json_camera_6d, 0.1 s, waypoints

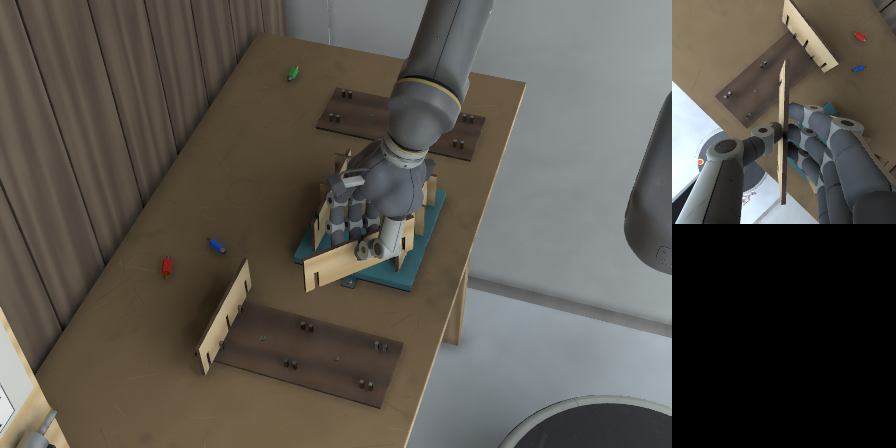R 36 25 1380, -29 68 68, -43 -72 54, 0, tips 0 -12 175, 30 11 177, 0 10 177, -30 10 177. Base. Camera 2083, -3 -67 -74
{"arm": {"position": [0.036, 0.025, 1.380], "rotation": [-0.856, 0.138, -0.499, -0.431, -0.724, 0.538], "gripper": 0.000, "thumb": [0.000, -0.012, 0.175], "index": [0.030, 0.011, 0.177], "middle": [0.000, 0.010, 0.177], "ring": [-0.030, 0.010, 0.177]}, "base": [0.000, 0.000, 0.000]}

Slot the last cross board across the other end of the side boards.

{"arm": {"position": [0.035, 0.001, 1.401], "rotation": [-0.933, -0.009, -0.359, -0.215, -0.787, 0.578], "gripper": 0.000, "thumb": [0.000, 0.011, 0.162], "index": [0.030, -0.003, 0.172], "middle": [0.000, -0.002, 0.172], "ring": [-0.030, -0.002, 0.172]}, "base": [0.000, 0.000, 0.000]}
